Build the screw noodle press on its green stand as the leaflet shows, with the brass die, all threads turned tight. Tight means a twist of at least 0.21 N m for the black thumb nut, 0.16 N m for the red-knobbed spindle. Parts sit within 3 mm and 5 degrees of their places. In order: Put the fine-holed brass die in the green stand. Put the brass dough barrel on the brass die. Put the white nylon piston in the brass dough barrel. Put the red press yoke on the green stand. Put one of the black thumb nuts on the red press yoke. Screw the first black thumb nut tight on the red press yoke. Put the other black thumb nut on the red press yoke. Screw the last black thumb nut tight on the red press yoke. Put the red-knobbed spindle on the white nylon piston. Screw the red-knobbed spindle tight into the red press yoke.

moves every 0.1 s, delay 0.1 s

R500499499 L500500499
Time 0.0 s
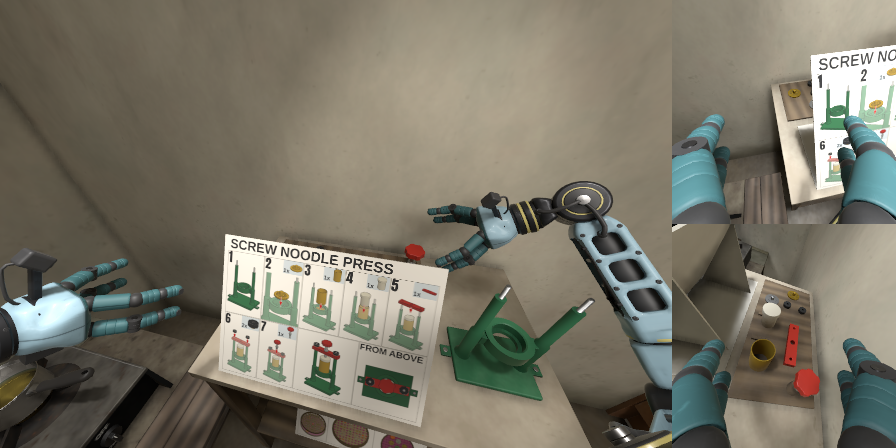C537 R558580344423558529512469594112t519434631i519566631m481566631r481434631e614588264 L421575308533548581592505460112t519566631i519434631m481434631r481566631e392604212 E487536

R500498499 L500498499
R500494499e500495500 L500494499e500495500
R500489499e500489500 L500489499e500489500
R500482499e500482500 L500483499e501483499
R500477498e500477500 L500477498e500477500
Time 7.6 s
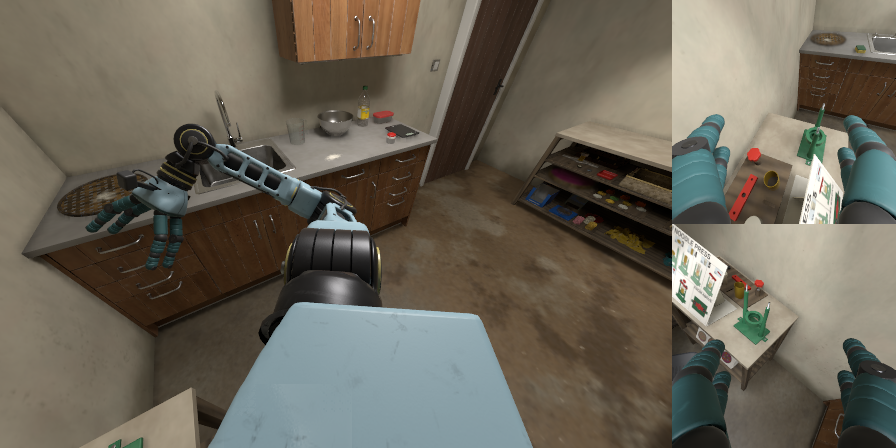C543 R405578320450557435414469540112t519434631i519566631m481566631r481434631e502586348 L398573178432548556566505575112t519566631i519434631m481434631r481566631e479602121 E414543

B497506431
B497506436
B497505441
B497504447
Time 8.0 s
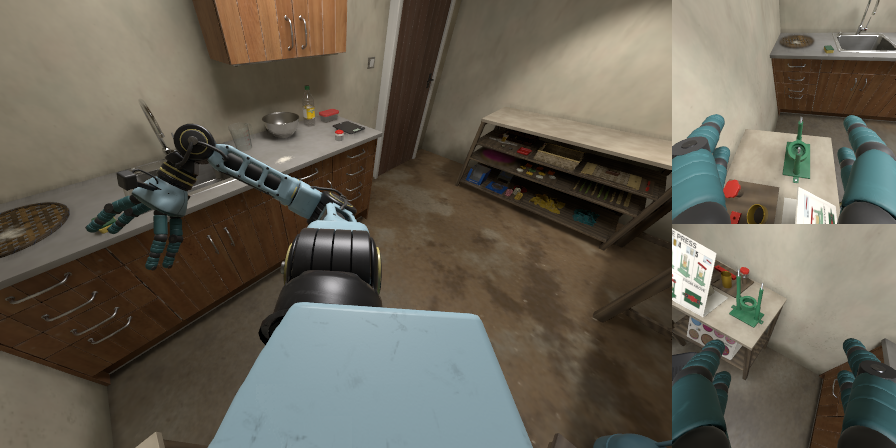C543 R405578320450558435414469540112t519434631i519566631m481566631r481434631e501586348 L398573178432548556565505575112t519566631i519434631m481434631r481566631e480602121 E414543

B498504453
B498504460
B498503466
B498502473
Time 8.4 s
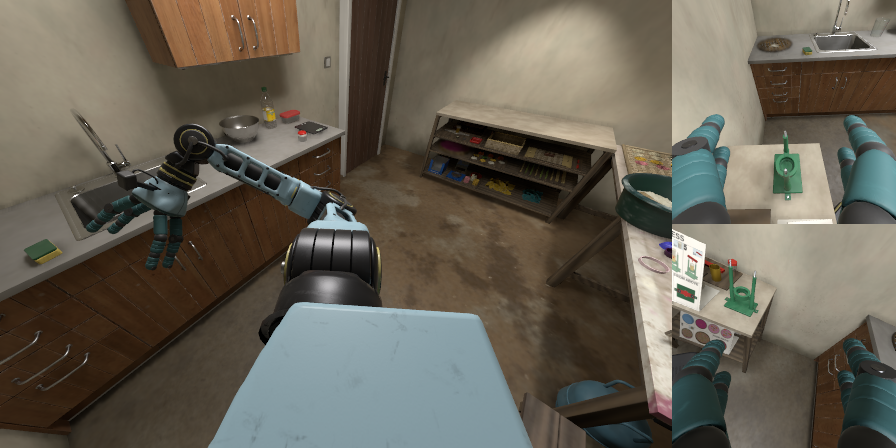C543 R405578320450557435414469540112t519434631i519566631m481566631r481434631e500586348 L398573177432548556565505575112t519566631i519434631m481434631r481566631e481602121 E414543

B499502481
B500501488
hold
hold
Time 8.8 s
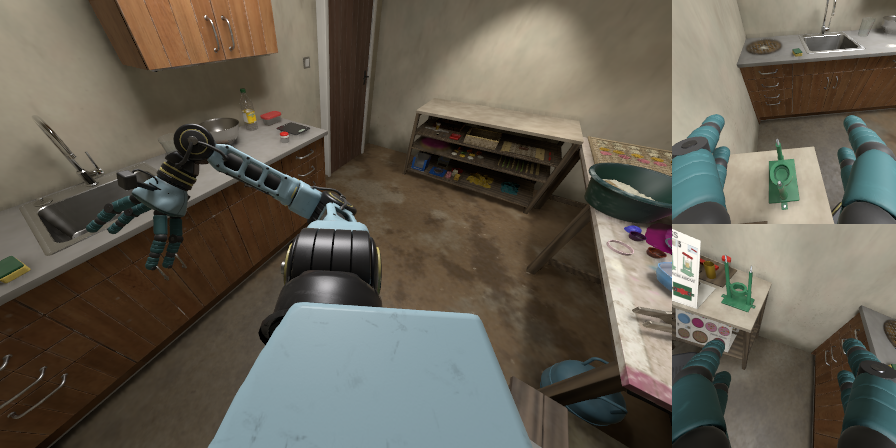C543 R405578320450558436414469540112t519434631i519566631m481566631r481434631e498586348 L398573178432548556565505575112t519566631i519434631m481434631r481566631e482602121 E414543

hold
hold
E501500
E510501
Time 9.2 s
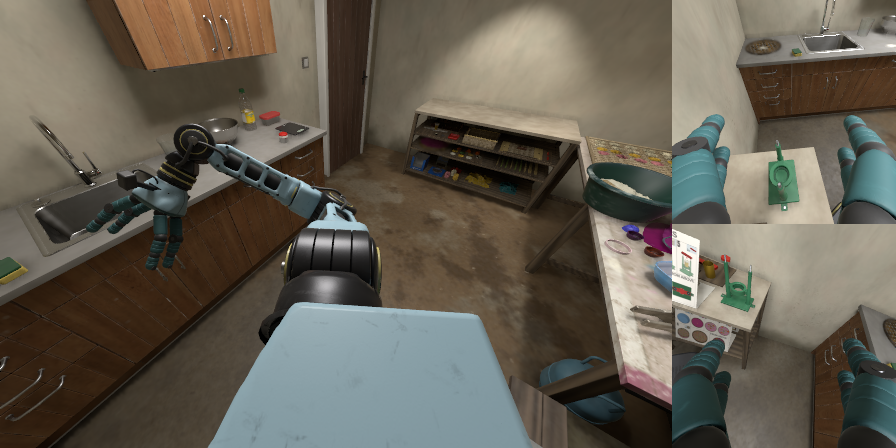C543 R405578320450558436414469540112t519434631i519566631m481566631r481434631e498586348 L398573178432548556565505575112t519566631i519434631m481434631r481566631e482602121 E414543

E529503
E554505
E580507
E606509
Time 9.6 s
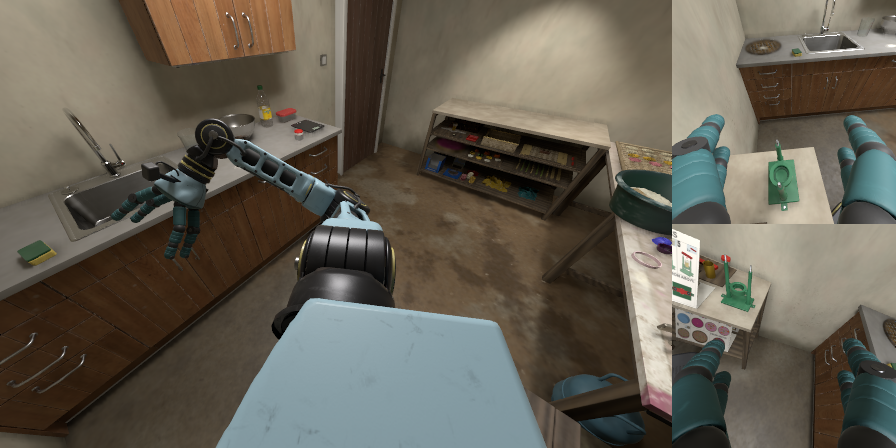C544 R419578332441558443420469551112t519434631i519566631m481566631r481434631e515585347 L392573192440548564575505566112t519566631i519434631m481434631r481566631e467602125 E422544

E628511
E648512
E663513
E673514
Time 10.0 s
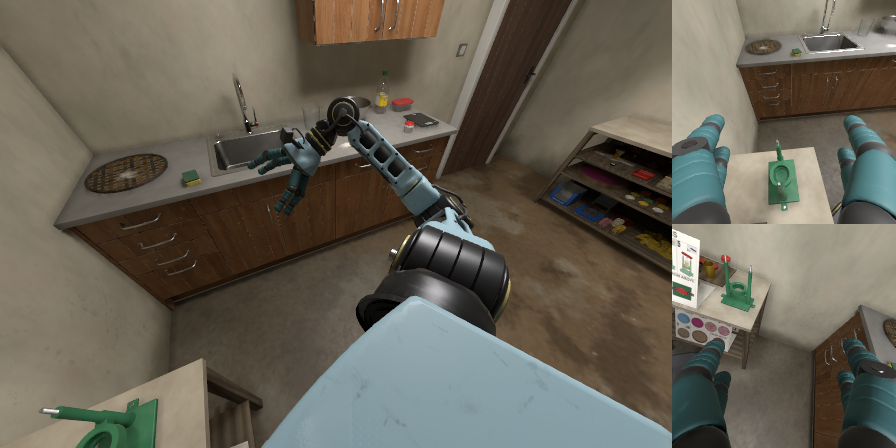C547 R484577359420558482458469586112t519434631i519566631m481566631r481434631e574584323 L389572254483548586598505517112t519566631i519434631m481434631r481566631e418601157 E453546

E678515
E679516
E675515
E666514
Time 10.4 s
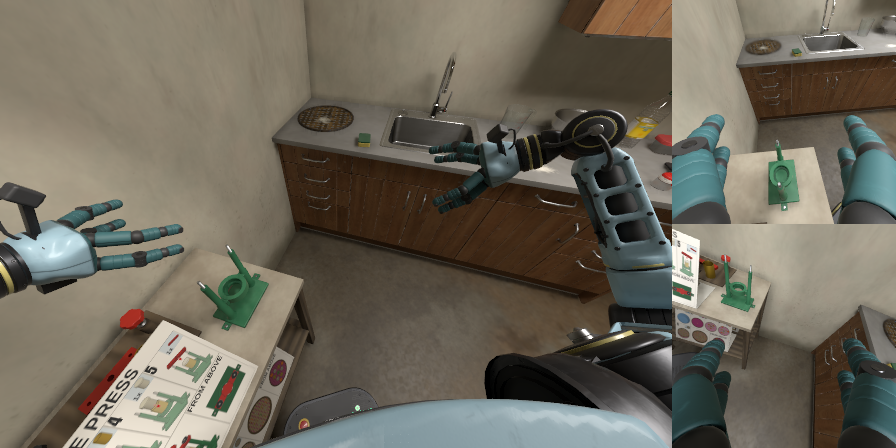C550 R578575334430558542529469591112t519434631i519566631m481566631r481434631e618583246 L436570324547548574583505444112t519566631i519434631m481434631r481566631e391599234 E497550

E651513
E633511
E611509
E586507
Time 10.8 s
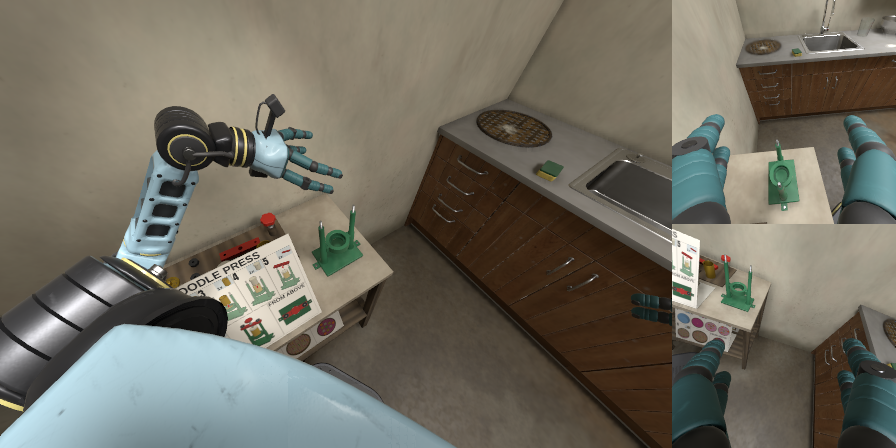C553 R625574267469558576577469555112t519434631i519566631m481566631r481434631e604582172 L505569343582548531533505406112t519566631i519434631m481434631r481566631e415598299 E534553

E558505
hold
hold
hold
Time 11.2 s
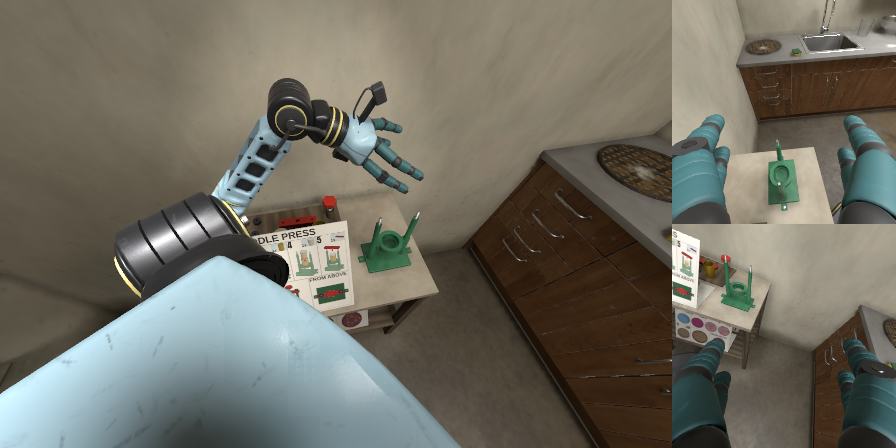C555 R630574235488558581589469534112t519434631i519566631m481566631r481434631e586581148 L533569339587548510509505401112t519566631i519434631m481434631r481566631e434598318 E548554

hold
hold
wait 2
L496504503497497501500t500490500i500510500m500510500r500490500
L492508507494493503500t500488500i500512500m500512500r500488500
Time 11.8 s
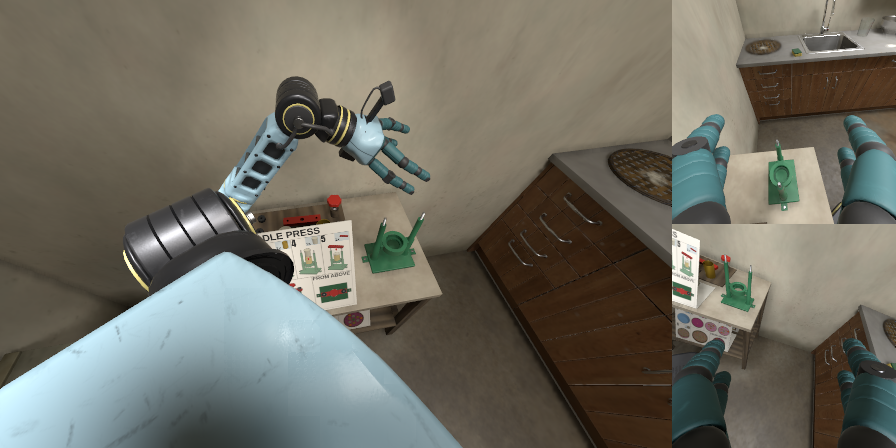C555 R630574234489558581589469534112t519434631i519566631m481566631r481434631e586581148 L534569339587548510509504400111t519563631i519436631m481436631r481564631e435598318 E549554

L488514511489488504500t500489500i500511500m500511500r500489500
L485518514486485506500t500489500i500511500m500511500r500489500
L483520516485483506500t500489500i500511500m500511500r500489500
L482521517484482507500t500489500i500511500m500511500r500489500
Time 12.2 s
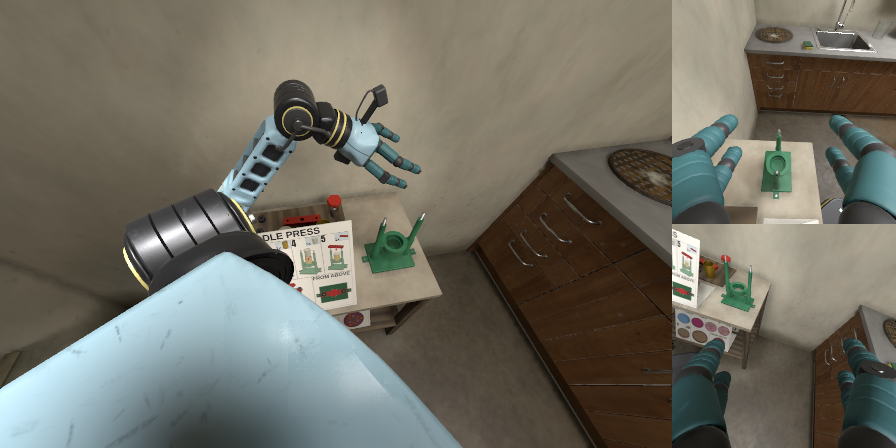C555 R630574234489558581589469534112t519434631i519566631m481566631r481434631e586581148 L530575343582555515523492403081t519548631i519451631m481451631r481549631e433598316 E549554

L482521517484481507500t500489500i500511500m500511500r500489500
L482521517484481507500t500489500i500511500m500511500r500489500
L482522517484482507500t500489500i500511500m500511500r500489500
L483522518484482507500t500488500i500511500m500511500r500489500
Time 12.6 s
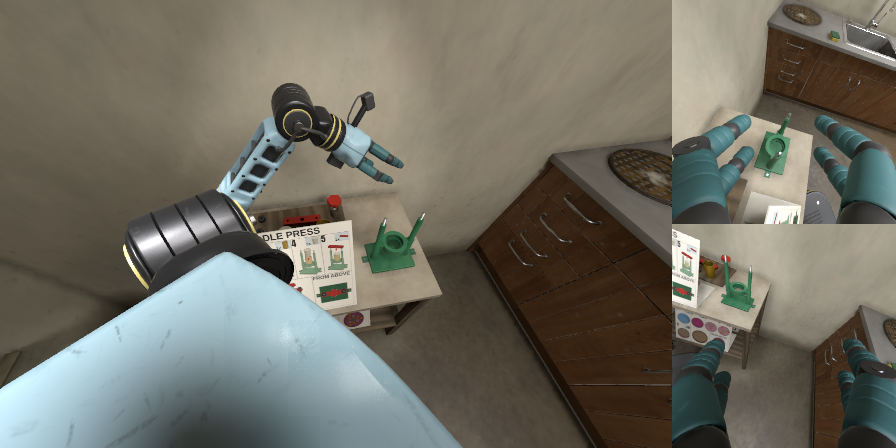C555 R630574234489558581589469534112t519434631i519566631m481566631r481434631e586581148 L524582349574564520544477413054t519534631i519463632m481463632r481537632e432598315 E549554

L483521517484482507500t500488500i500512500m500512500r500488500
L482521517484481508500t500494500i500512500m500512500r500488500
L481521517485481508500t500495499i500506499m500506499r500494499
L480522516485481508500t500498499e500499501
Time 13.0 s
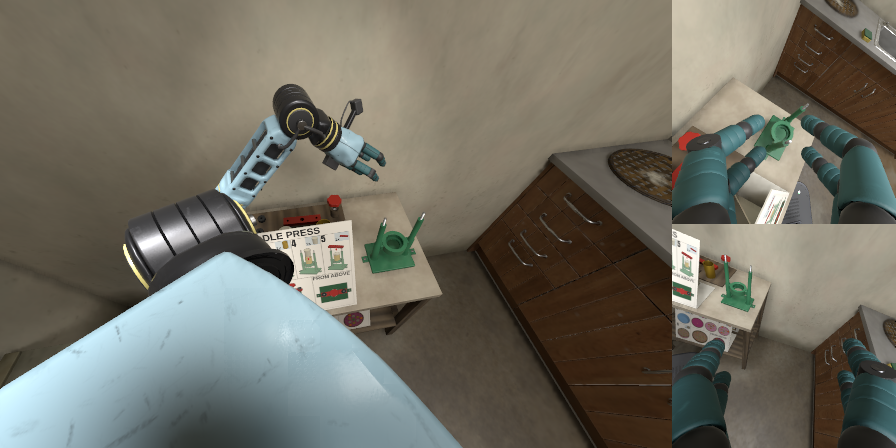C555 R630574234489558581589469534112t519434631i519566631m481566631r481434631e586581148 L518589355564574522563467429032t519523631i519476631m481476631r481524631e431597315 E549554

L479522515486481507500t500494499i500506498m500506498r500494498
L478522515486480507500t500499500i500503500m500503500r500497500
L476522514487479507500t500496500i500507499m500507499r500493499
L474522513488479508500t500501501i500499501m500499501r500501501
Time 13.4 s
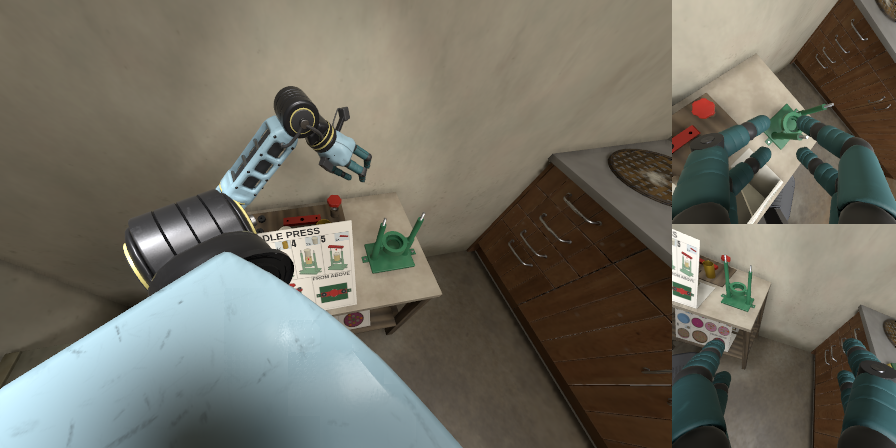C555 R630574234489558581589469534112t519434631i519566631m481566631r481434631e586582148 L511597360553582522579463451024t519520631i519480630m481480630r481520630e431598315 E549554

L473522512489478508500i500499501m500499501r500501501
L472522511490478508500t500502500
L470522510490478508500
L469522510491478507500e487493497
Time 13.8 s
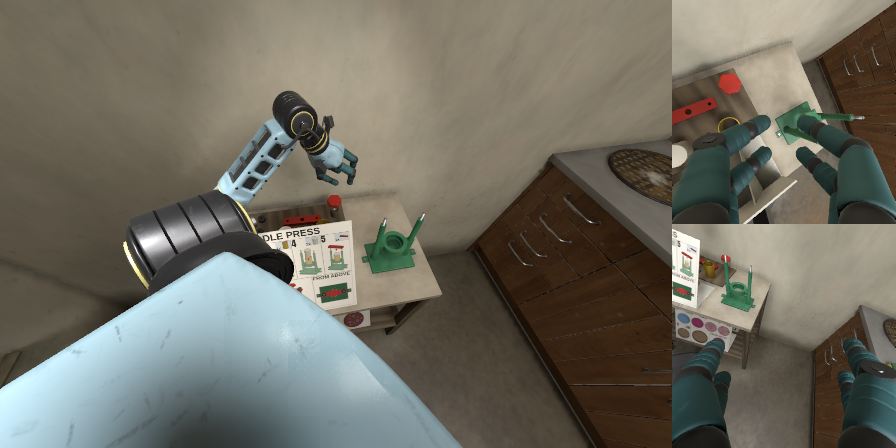C555 R630574234489558581589469534112t519434631i519566631m481566631r481434631e586582148 L502605364540589523591465477026t519521631i519479631m481479631r481521631e429598313 E549554

L468522509492477508500e486492497
L467522508493477508500e486492496
L467521507493477509500e485489497
L466521507493477509500e486488498
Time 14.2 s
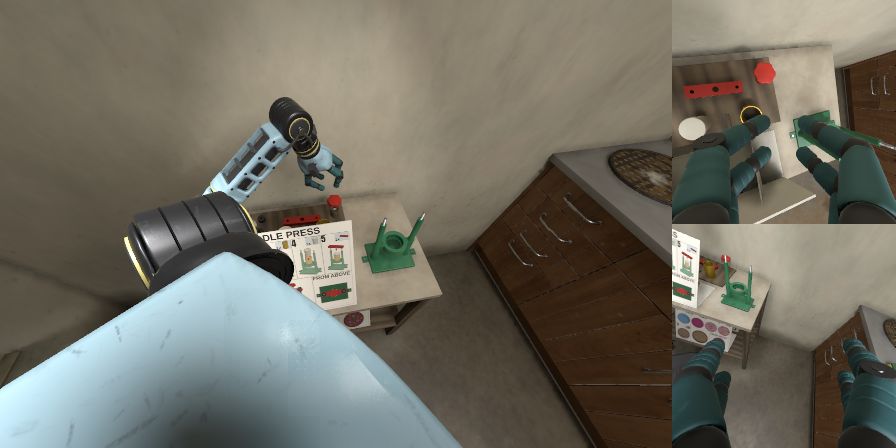C555 R630574234489558581589469534112t519434631i519566631m481566631r481434631e586581148 L492612367526594523596472504026t519521631i519479631m481479631r481521631e424595312 E549554

L466522507493477509500e486487499
L466522507494477509500e485485500
L465522507495477509500e487488499
L464521506496477509500e490491498
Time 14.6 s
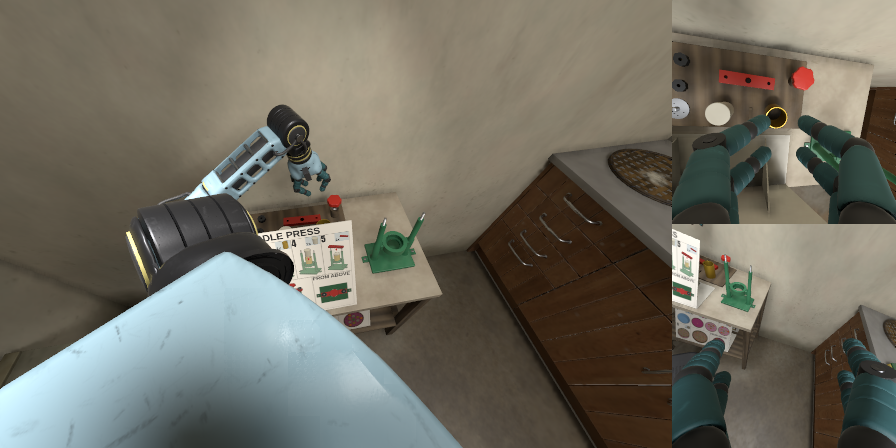C555 R630574234489558581589469534112t519434631i519566631m481566631r481434631e586582148 L480620370511597521594483531026t519521631i519479631m481479631r481521631e420591311 E549554

L463520505497477509500e489489498
L462520504497477509500e489489498
L461520503498477510500e491491497
L461520503499477510500e490490497
